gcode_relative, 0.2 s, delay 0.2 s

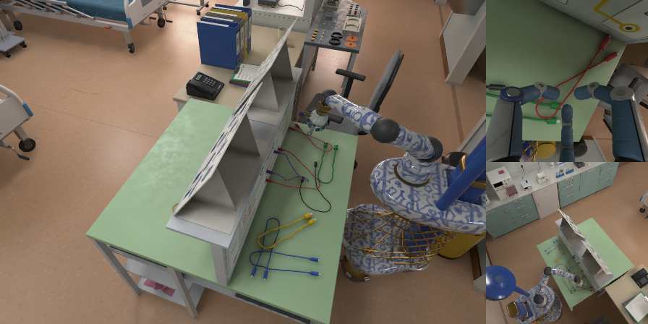R 561 -101 103, 16 -15 -98, -22 -97 11, 25, tips 0 -21 133, 18 10 133, -18 11 133. Base. Camera 529 1120 1185, 21 -62 -75, -95 -32 0

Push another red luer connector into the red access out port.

G91 G1 X5.1 Y-16.9 Z-28.7 A2.7 B2.7 C-3.2 S25.7
